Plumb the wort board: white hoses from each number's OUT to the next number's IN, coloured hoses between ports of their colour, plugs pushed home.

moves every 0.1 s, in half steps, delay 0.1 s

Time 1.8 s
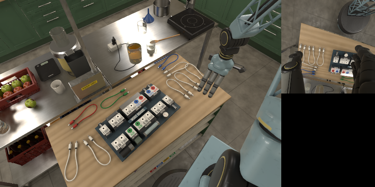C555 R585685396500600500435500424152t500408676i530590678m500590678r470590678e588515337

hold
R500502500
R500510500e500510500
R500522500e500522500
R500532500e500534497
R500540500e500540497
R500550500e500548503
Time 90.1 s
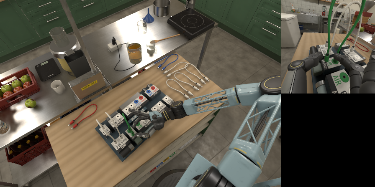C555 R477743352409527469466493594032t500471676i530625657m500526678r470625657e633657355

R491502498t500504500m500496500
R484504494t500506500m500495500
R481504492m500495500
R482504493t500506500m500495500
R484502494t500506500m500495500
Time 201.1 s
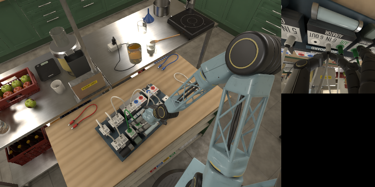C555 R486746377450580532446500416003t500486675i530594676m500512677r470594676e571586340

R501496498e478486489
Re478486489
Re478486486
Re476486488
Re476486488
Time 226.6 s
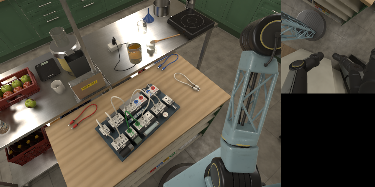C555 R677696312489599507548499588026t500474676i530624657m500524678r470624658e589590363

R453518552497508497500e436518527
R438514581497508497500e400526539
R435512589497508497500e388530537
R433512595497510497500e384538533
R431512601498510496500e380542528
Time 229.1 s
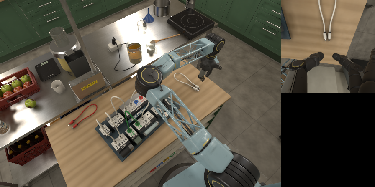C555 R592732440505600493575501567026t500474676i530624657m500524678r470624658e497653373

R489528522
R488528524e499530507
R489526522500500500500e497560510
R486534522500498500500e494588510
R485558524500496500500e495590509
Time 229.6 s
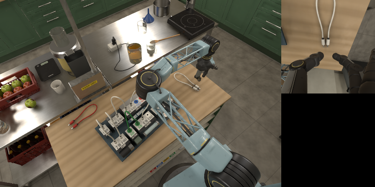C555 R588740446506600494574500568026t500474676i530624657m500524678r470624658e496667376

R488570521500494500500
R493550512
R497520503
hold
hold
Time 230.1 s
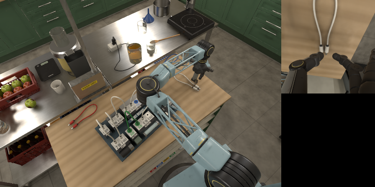C555 R587750449506600494572500570026t500474676i530624657m500524678r470624658e496676376

R500518500
R500534500
R500530500
hold
hold
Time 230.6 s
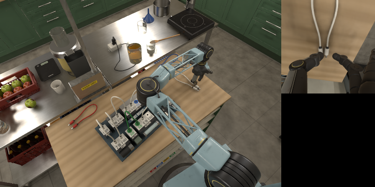C555 R587755449506600494572500570026t500474676i530624657m500524678r470624658e496678377

hold
hold
R500502500500498500500t500504500m500497500r500501499
R502506501500492500500t500504499i500499500m500495499
R502510501500490500500t500514495i500497503m500481493r500498502
R503510500500488500500t500502500i500501499m500498500r500501499
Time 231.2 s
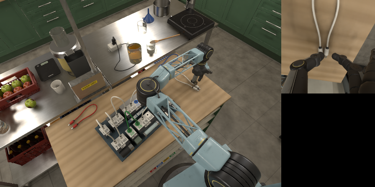C555 R587756449506600494569500573015t500479675i530623658m500518677r470623659e496678377

R503510500t500507498i500499501m500492497r500500499
R502510501t500496502i500501499m500508504r500502498
R502512501i500503497r500504496
R503512500501502498500r500505496
R503510500501504498500t500497501
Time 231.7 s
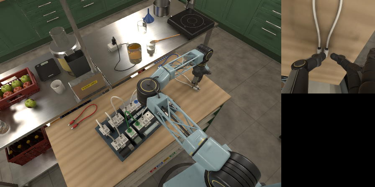C555 R587758449506600494566500575014t500480675i530622659m500518678r470621660e497679377

R500510500500504500500m500501500
R500510500
R503512500500502500500
R503510500
R502510501500502500500
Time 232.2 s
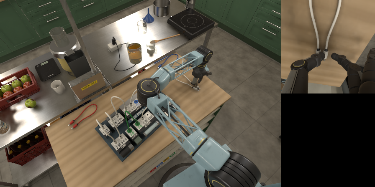C555 R588761449507600494569500573018t500479676i530622659m500520678r470625657e497681377

R500510500e502512501
R500510500
R500510500
R500510500
R500514500
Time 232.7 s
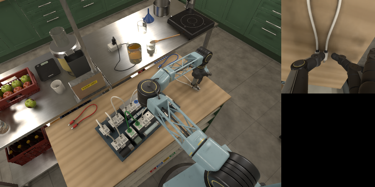C555 R588763449506600494569500572017t500479676i530622659m500520678r470625657e497683377

R500516500
R502518501
R502500501500500500500t500498501
hold
Rt500499501
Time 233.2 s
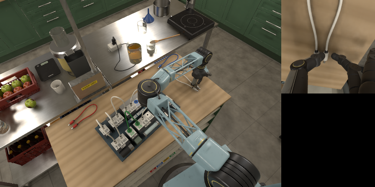C555 R588763449506600494569501573018t500478676i530622659m500520678r470625657e497683377

hold
Rt500500501
hold
hold
hold
R503504500e498530496
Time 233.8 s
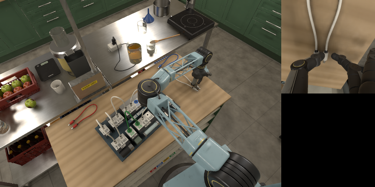C555 R588763449506600494569500572019t500478676i530622659m500520678r470625657e497683377

Rt500501500e497546497
Re498548496
R500504500e498544496
R503504503501502498500e500528497
R502508501501504498500e500504500
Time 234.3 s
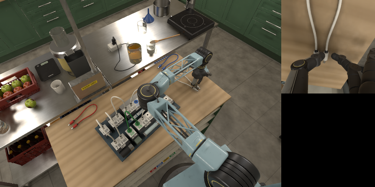C555 R588764449506600494569500572018t500478676i530622659m500520678r470625657e497691377

R502510501e502494501
R503512503500502500500e502496501
R504516501500504500500e503520500
R504518501502504501500e503548497
R504516501503504500500t500502500e502558494
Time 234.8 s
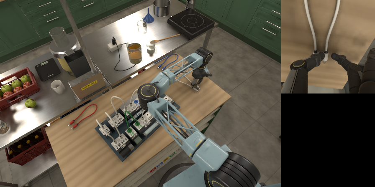C555 R588764449506600494571500570019t500477676i530622659m500520678r470625657e498694377

R504514501
Rt500501500
hold
hold
Rt500504500i500502498m500496500
Rt500505500m500495500
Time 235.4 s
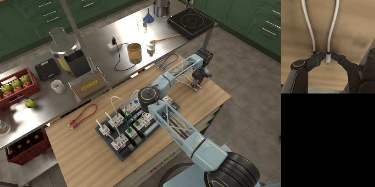C555 R588765449505600495572500569018t500478676i530622659m500520678r470625657e498698376

Rm500495500
Rt500506500i500503497m500498500
Rt500506497i500503497m500490496r500499501
Rt500518492i500500499m500472486r500496504
Rt500529485i500496503m500456473r500493506
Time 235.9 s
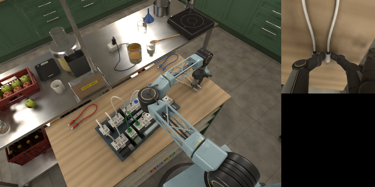C555 R588765449505600494572500569011t500481676i530620661m500515678r470624658e498698376

Rt500532483i500494505m500454470r500491507
R500502500i500494504r500490508
Ri500496503r500493505
Ri500496503r500496502
Ri500494504r500498501
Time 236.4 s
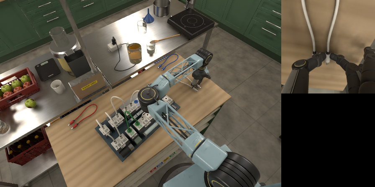C555 R588766449506600495572500569008t500482675i530611668m500514677r470610669e498699376

Ri500497502r500496503
Rr500493504
Ri500499500r500495503
Rr500499500
R500498500i500498501r500498501e500498500
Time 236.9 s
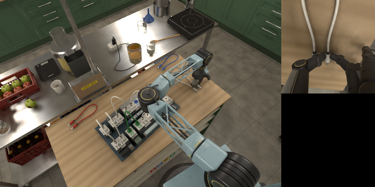C555 R588766449506600495572499569008t500482675i530606671m500514677r470603673e498699376

R500488500i500495503e500490500
R500476500i500494503r500496502e500478500
R500466500e500468500
R500458500e500460500
R500452500i500497501r500498501e500454500
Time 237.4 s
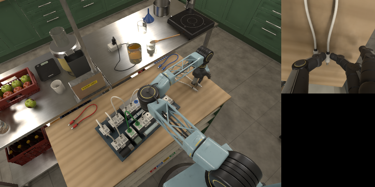C555 R588760449506600495572499569008t500482675i530600674m500514677r470600674e498695376

R500448500e500452500
R500450500i500496501r500497501e500452500
R500456500e502454501
R500456500e502454501
R500454500i500499501r500498501e500454500
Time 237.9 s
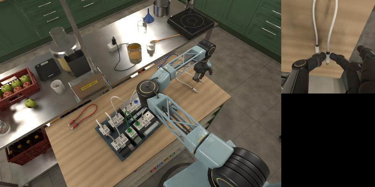C555 R588747449506600495572499569008t500482675i530595676m500514677r470596676e498680376

R500454500e500454500
R500454500e500454500
R500454500e500454500
R500452500e500454500
R501456498e500456500
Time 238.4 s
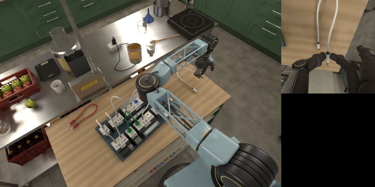C555 R588735449506600495572499569008t500482675i530594677m500514677r470595676e498669376

R501456498e500456500
R500458500e500456500
R500456500e500456500
R500456500e500456500
R500456500e500456500
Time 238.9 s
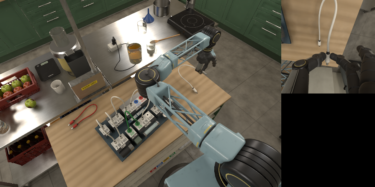C555 R588723449506600495572499569008t500482675i530594677m500514677r470595676e498657376

R500458500e500456500
R500458500e500458500
R500456500e500458500
R500456500e500458500
R500458500e500456500
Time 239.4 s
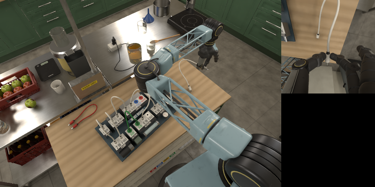C555 R588712449506600495572499569008t500482675i530594677m500514677r470595676e498646376

R500460500e500458500
R500464500e500462500
R501474498e501470498
R500484500
R500494500
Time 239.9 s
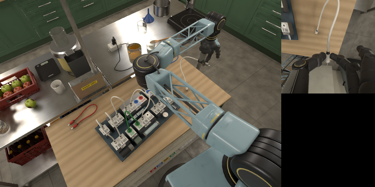C555 R588705449506600495572499569008t500482675i530594677m500514677r470595676e498638376

hold
hold
hold
hold
hold
R501500498505496504500
